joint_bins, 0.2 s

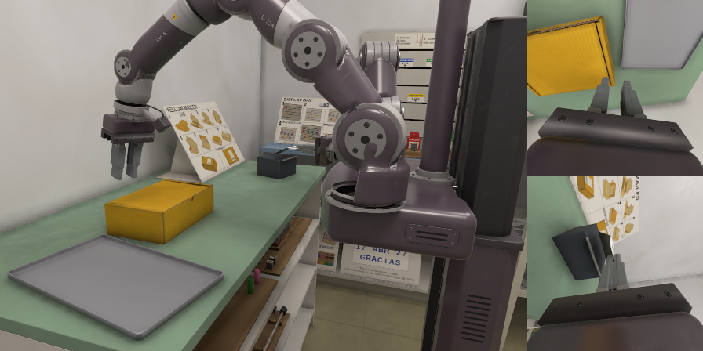R joints 77 28 59 89 -60 -87 93, 336 -540 923, 95 -30 -1, 1 1 100, 0. L joints -4 37 2 87 0 43 -17, 568 153 962, 21 -1 -98, 35 94 6, 24. Torso joints 656. Base. Camera 33 815 1161, 30 -92 -24, -95 -32 2

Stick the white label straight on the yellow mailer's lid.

112 108 140 154 141 120 112 0 128 129 128 127 128 128 129 66 128 128 128 128
